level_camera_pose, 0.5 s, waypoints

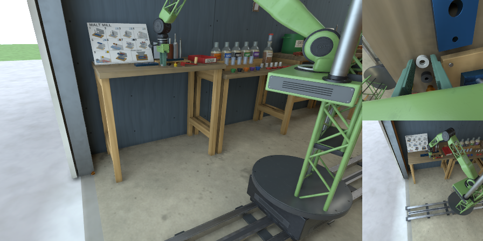R -119 216 1423, 0 100 0, -45 0 89, 37. Base. Camera 1018, 0 40 92, 100 -1 0
R470554606500600500455500589037 B500500500

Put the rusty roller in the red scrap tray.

R471531607500600500455500589033
